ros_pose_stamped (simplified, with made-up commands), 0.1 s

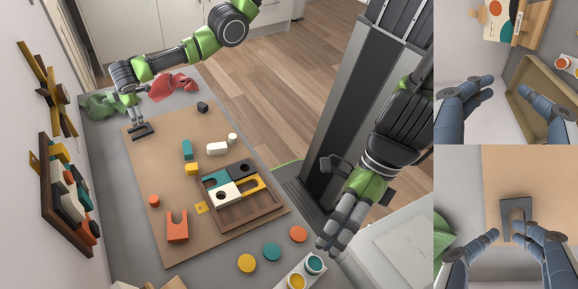R 677 -321 843, 0 3 -100, -11 99 3, 19, tips 0 -18 145, 12 17 146, -12 17 147. L 459 397 1083, 78 36 -51, -46 -21 -86, 36, tips 0 27 145, 12 -26 147, -12 -26 147. Base. Camera 700 478 1542, -27 -60 -76, -91 42 -1
right_pose: {position: {x: 0.6766, y: -0.3211, z: 0.8431}, orientation: {x: 0.057, y: -0.998, z: -0.017, w: 0.001}}
right_gripper: {position: 0.0185}
right_thumb: {thumb_x: 0.0000, thumb_y: -0.0184, thumb_z: 0.1454}
right_index: {index_x: 0.0115, index_y: 0.0174, index_z: 0.1463}
right_middle: {middle_x: -0.0115, middle_y: 0.0170, middle_z: 0.1468}
left_pose: {position: {x: 0.4593, y: 0.3967, z: 1.0831}, orientation: {x: -0.731, y: 0.468, z: -0.268, w: 0.419}}
left_gripper: {position: 0.0357}
left_thumb: {thumb_x: 0.0000, thumb_y: 0.0267, thumb_z: 0.1452}
left_index: {index_x: 0.0115, index_y: -0.0261, index_z: 0.1466}
left_middle: {middle_x: -0.0115, middle_y: -0.0261, middle_z: 0.1466}
base: {forward: 0.0000, left: 0.0000, turn_left: 0.000}

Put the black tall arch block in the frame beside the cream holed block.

right_pose: {position: {x: 0.6769, y: -0.3212, z: 0.8213}, orientation: {x: 0.057, y: -0.998, z: -0.017, w: 0.001}}
right_gripper: {position: 0.0183}
right_thumb: {thumb_x: 0.0000, thumb_y: -0.0179, thumb_z: 0.1453}
right_index: {index_x: 0.0115, index_y: 0.0176, index_z: 0.1463}
right_middle: {middle_x: -0.0115, middle_y: 0.0171, middle_z: 0.1468}
left_pose: {position: {x: 0.4594, y: 0.3965, z: 1.0830}, orientation: {x: -0.731, y: 0.468, z: -0.268, w: 0.419}}
left_gripper: {position: 0.0360}
left_thumb: {thumb_x: 0.0000, thumb_y: 0.0270, thumb_z: 0.1452}
left_index: {index_x: 0.0115, index_y: -0.0262, index_z: 0.1462}
left_middle: {middle_x: -0.0115, middle_y: -0.0262, middle_z: 0.1462}
base: {forward: 0.0001, left: 0.0002, turn_left: 0.000}
